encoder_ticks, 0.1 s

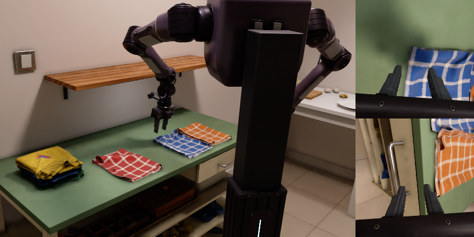R joints 53 52 -118 92 11 -17 -17, 448 -181 831, 53 37 -77, 63 44 64, 30. L joints 73 27 -116 67 -48 -13 -11, 555 206 864, 19 8 -98, 57 -82 4, 44. Torso joints 903. Base. Camera -1062 485 1492, 92 -21 -33, -21 -98 4
2650,2637,702,3092,2172,1860,1856,30,2883,2350,723,2815,1500,1902,1918,44,903,0,0,2048

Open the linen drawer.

2666,2636,684,3097,2175,1856,1865,30,2900,2355,714,2832,1494,1906,1929,44,894,0,0,2048
